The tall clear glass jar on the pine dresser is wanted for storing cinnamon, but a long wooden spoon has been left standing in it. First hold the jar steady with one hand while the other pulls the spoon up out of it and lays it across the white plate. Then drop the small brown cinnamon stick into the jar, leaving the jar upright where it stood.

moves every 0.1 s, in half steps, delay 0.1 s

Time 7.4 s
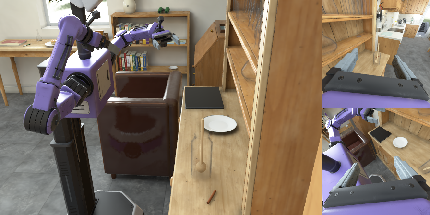C526 R446585556544557569582506443094e399618469 L509600620531513406405514471094e439616732

hold
R513510498500502500500 L502508486
R534524492500506497500 L505520466501498502495
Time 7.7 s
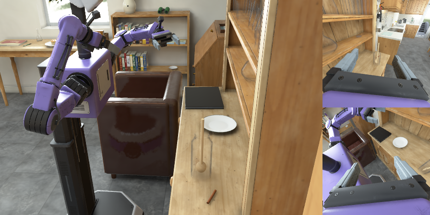C526 R446585556544557569582506443094e400618469 L509600620531513406405514471094e439616732

R563542484500510497500 L510532443
R587556476502512496500 L511540427501496502496
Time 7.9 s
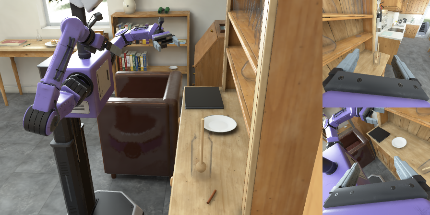C526 R449587555546557568581505441094e399619469 L510602617531514406405514471089e440614732

R602566473502514496500 L514544421502494503500
R606572472501516494500 L514546421501494504497
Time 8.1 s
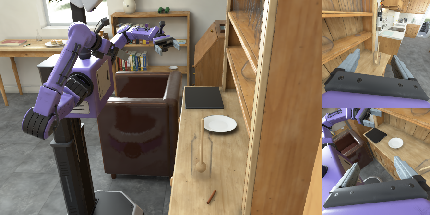C526 R457593553549556567578505438094e398621468 L511606610532514406406513470085e444610730

R606572472501518494500 L514546421501494504500
R606572475501518494500 L512546422500496503497
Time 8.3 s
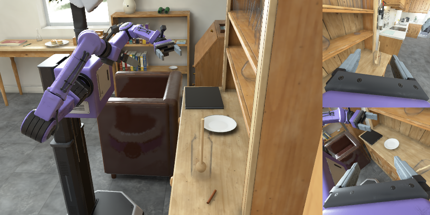C526 R467599551553555564576504435094e396624469 L513610603533516407406512468082e449604726

R607572474502518493500 L514546421501496502500
R608574471502518493500 L514546421501494502497
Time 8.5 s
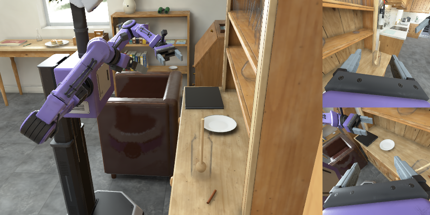C526 R477606549557554562572503431094e395625469 L514614595534516407406511467079e454600722

R606574469502520493500 L516546419501494502500
R602576467501520494500 L513546419501494502497
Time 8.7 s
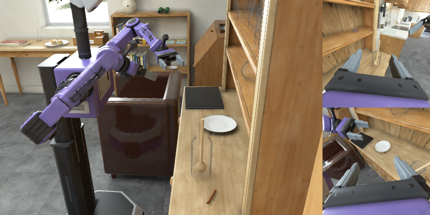C526 R487613546561552559568503427094e396626469 L515618588536517408407511466076e460596716

R597580467500522493500 L514546421501496504500e558472416
R592586463501524492500 L512544422501496504497e552474412
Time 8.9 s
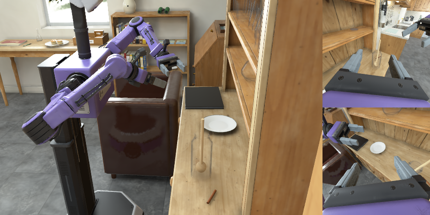C526 R496620543565551556564502423094e397626468 L516623581537518409407511464073e466593709

R583592457503526490500 L514544421500494503500e550480412
R572596450503526490500 L513544419501494502497e547486409
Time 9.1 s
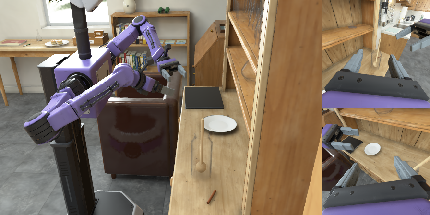C526 R504627540571549551558501419094e399626468 L518627574538518409407509464070e471591701

R559602445503530490500 L513544419501494502500e543492407
R545606440503532490500 L514544421501496502497e538498406
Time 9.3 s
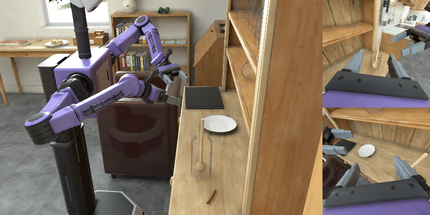C526 R511636536576547546552500414094e399626468 L519631566539519410408509462067e476590693

R526610437503534490500 L514546421501494504500e533504406
R509610434503534490500 L512544422501494504497e528510406
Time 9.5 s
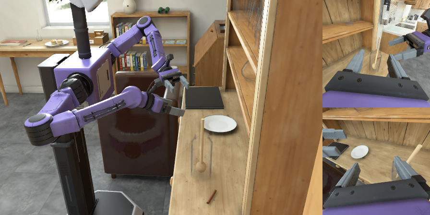C526 R515646530581544538543500410094e398627468 L520635559540519410408508461064e480589685

R497612431502534489500 L512544422e523514406
R491610433503534488500 L514544421501496502497e520518409
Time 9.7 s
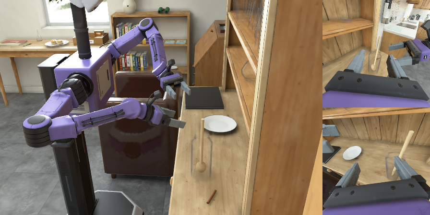C526 R516656524586541530533499406094e395629469 L522639552541520411409507459061e482590676

R490612438503532490500 L516544419501496502500
R494614448504528492500 L518542420501494502500
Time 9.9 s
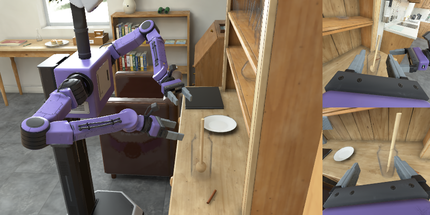C526 R515666518590538521523499403094e392631469 L523643544542521412409507459058e484592668

R500604463502520493500e522510496 L521540420
R505588476501512494500e537498493 L524536421501496502500
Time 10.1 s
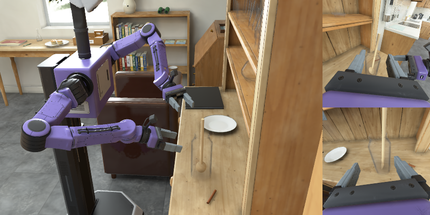C526 R514677513593536513514500401094e391634470 L525647537543522412410506457058e486594659

R506558491 L526530424
R503528498 L526524434501498502497
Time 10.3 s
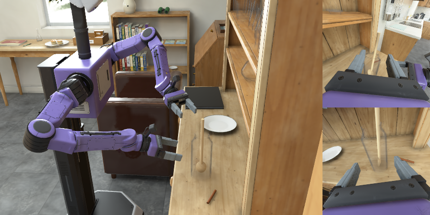C526 R515685511593534510511500401094e394634469 L527651530544522413410506456058e487598652

R500508500 L520514453498498501497
L511506477
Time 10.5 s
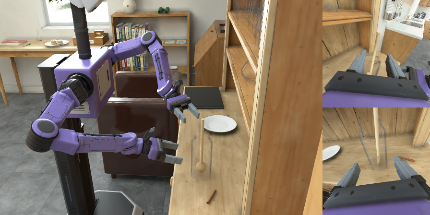C526 R515687511594534510511500401094e397633469 L529653523544523413410506456055e487602645

hold
hold
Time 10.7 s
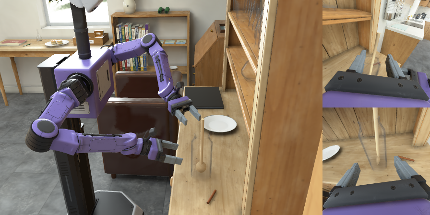C526 R515687511594534510511500401094e397633469 L530653522544522413410505456055e487604643

L501498502
hold
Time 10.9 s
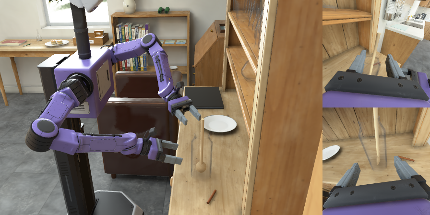C526 R515687511594534510511500401094e397633469 L530653522544522413411505456055e487604642

hold
R520508503 L508504487500500500496
R542518507 L516510471500500500490
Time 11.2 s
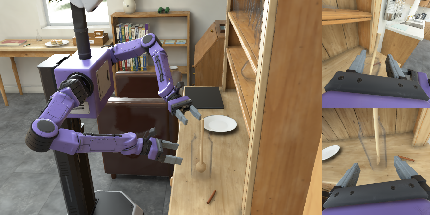C526 R515687511594534510511500401094e397633469 L530653522544522413411505456055e487604642

R562526507 L524514458
R571528505 L527518456501500502495
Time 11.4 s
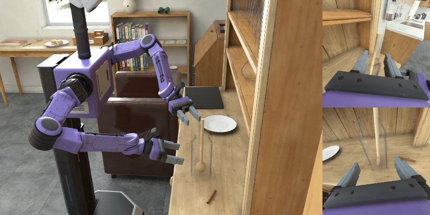C526 R518688512594534510511500401094e403630468 L531654520544522413411506456045e487606640

R570528508 L524514458
R566524509 L521512460500500500496
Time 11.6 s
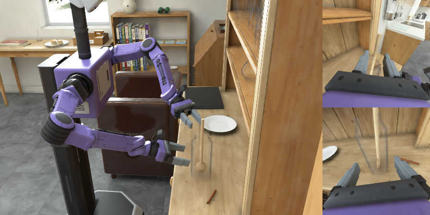C526 R525691512594534510511500401094e414626468 L534655515544522413411505456040e486609637

R561522510 L517510463
R559520506 L519510464
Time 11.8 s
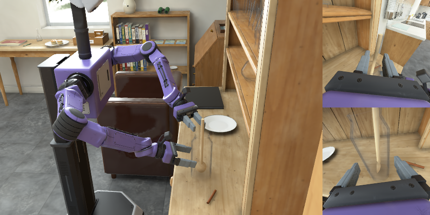C526 R531693513594534510511500401094e424623470 L536657512544523413410505456036e485613633

R551518505 L516508468
R538514505 L512506476
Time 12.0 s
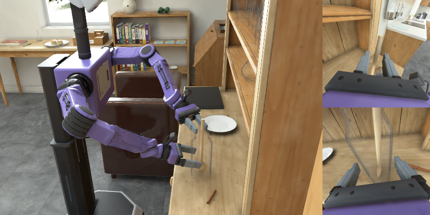C526 R536695514594534510511500401094e431623473 L537658508544523413410505456036e484616629

R520508503 L506502488
R507502502 L502500496500500500497
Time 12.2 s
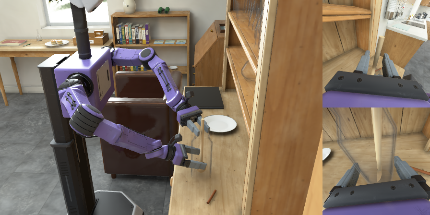C526 R541697514594534510511500401094e436623474 L539658506544523413410505456036e483619627

hold
hold
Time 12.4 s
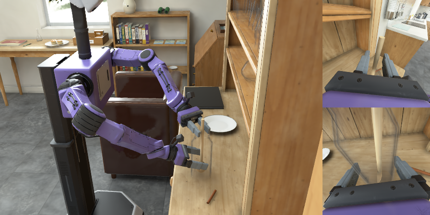C526 R541697514594534510511500401094e437623475 L539658505544522413410505456034e483620626

hold
R500500500500500500480
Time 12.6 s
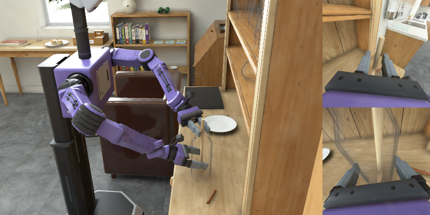C526 R541697514594534510511500401094e437623475 L539658505544523413410505456033e483620626

hold
hold
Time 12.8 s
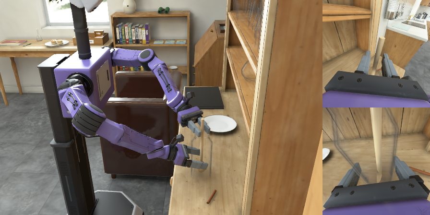C526 R542697514594534510511500401089e437623475 L539658505544523413410505456033e483620626

hold
L498500501500500500467
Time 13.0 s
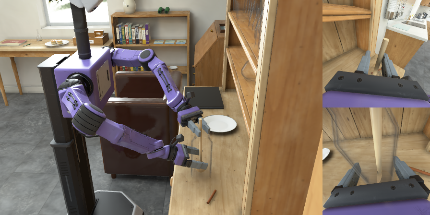C526 R541697514594534510511500401089e437623475 L539658505544523413410505456033e483620626

hold
hold
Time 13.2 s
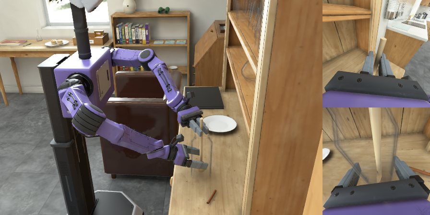C526 R541697514594534510511500401089e437623475 L539658505544523413410505456011e483620626

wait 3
L500500500
Le505514506
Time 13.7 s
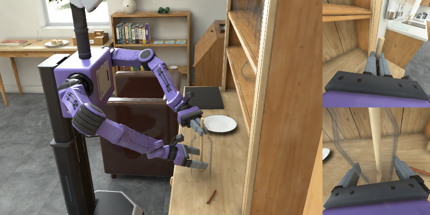C526 R541697514594534510511500401089e437623475 L539658505544523413410505456011e483620626

Le509524509
Le509528513
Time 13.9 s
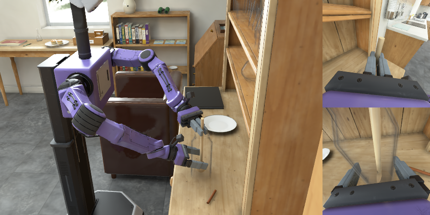C526 R541697514594534510511500401089e437623475 L539658505544523413410505456011e483620626

Le509532513
Le507534512
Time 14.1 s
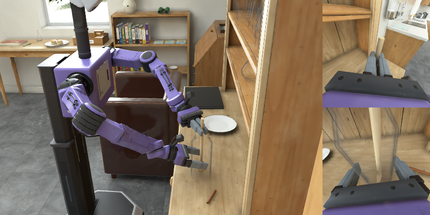C526 R541697514594534510511500401089e437623475 L539658505544523413411505456011e484623627

Le507538510
Le504534509
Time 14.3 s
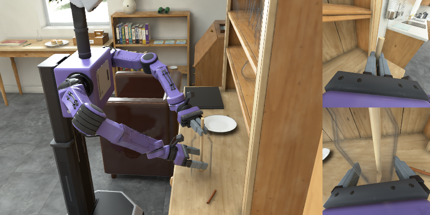C526 R541697514594534510511500401089e437623475 L539658505544523413411505456011e485626628

Le503536508
Le502540506
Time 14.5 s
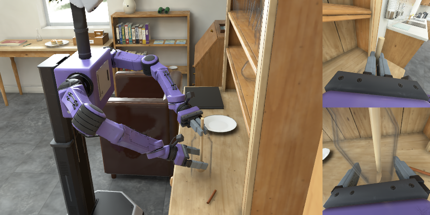C526 R541697514594534510511500401089e437623475 L539658505544523413410505456011e485628629

L500500500e499544506
L500498500499500498500e496546505
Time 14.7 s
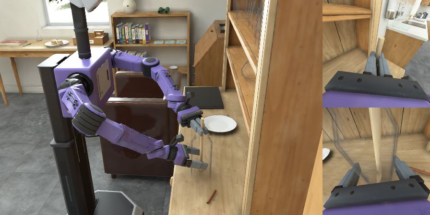C526 R541697514594534510511500401089e437623475 L539658505544523413410505456011e485632630

L500480500e499522506
L500454500e503488508
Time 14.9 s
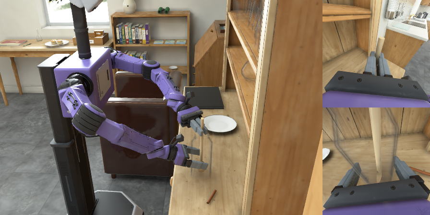C526 R541697514594534510511500401089e437623475 L539658505544523413411505456011e485635630

L500418500e510446503
L500392500e508418504
